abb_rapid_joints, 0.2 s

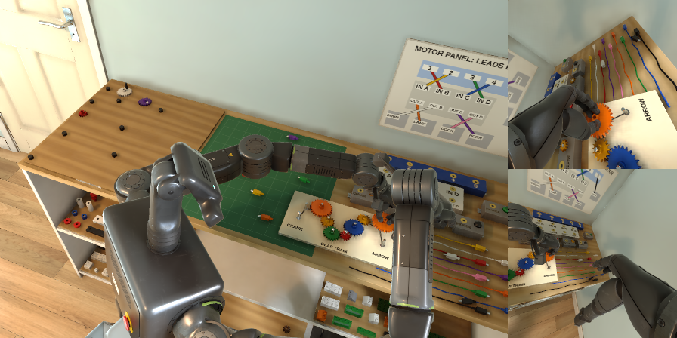R joints 122 41 -73 88 -101 97 -136, 565 -217 323, 0 0 -100, 100 0 0, 96, tips 15 -12 123, 21 106 124, 4 106 125, -13 107 122, -28 104 102. L joints 102 -2 -92 39 85 -54 13, 711 -59 69, 0 0 -100, -86 51 0, 8, tips 15 -35 124, 24 -57 125, 6 -58 125, -10 -43 56, -22 -42 51. Torso joints 181. Base. Camera -47 -501 1058, 37 59 -72, 87 -49 4
T_ROB_R: MoveAbsJ [121.9,41.5,-72.5,87.9,-101.3,97.1,-135.9], vmax, fine, tool0;
T_ROB_R: g_MoveTo 96.0;
T_ROB_R: Set_thumb [14.9,-12.0,123.1];
T_ROB_R: Set_index [21.1,105.6,124.2];
T_ROB_R: Set_middle [3.9,106.3,125.3];
T_ROB_R: Set_ring [-12.6,106.7,121.6];
T_ROB_R: Set_little [-28.1,104.3,102.2];
T_ROB_L: MoveAbsJ [101.8,-2.1,-92.4,39.0,85.3,-53.9,13.0], vmax, fine, tool0;
T_ROB_L: g_MoveTo 8.3;
T_ROB_L: Set_thumb [15.2,-34.5,123.7];
T_ROB_L: Set_index [24.3,-57.3,125.4];
T_ROB_L: Set_middle [6.3,-58.3,124.9];
T_ROB_L: Set_ring [-10.3,-42.9,55.9];
T_ROB_L: Set_little [-21.9,-41.6,51.2];
Set_torso [180.9];
Set_base [0.0,0.0,0.0];

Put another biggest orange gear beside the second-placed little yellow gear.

T_ROB_L: MoveAbsJ [101.9,-1.8,-92.4,39.4,85.3,-53.9,13.1], vmax, fine, tool0;
T_ROB_L: g_MoveTo 0.0;
T_ROB_L: Set_thumb [14.8,-40.5,122.2];
T_ROB_L: Set_index [23.8,-55.1,124.8];
T_ROB_L: Set_middle [6.1,-54.3,123.3];
T_ROB_L: Set_ring [-10.7,-42.3,56.3];
T_ROB_L: Set_little [-21.2,-40.7,52.1];
Set_base [0.0,-0.1,0.0];
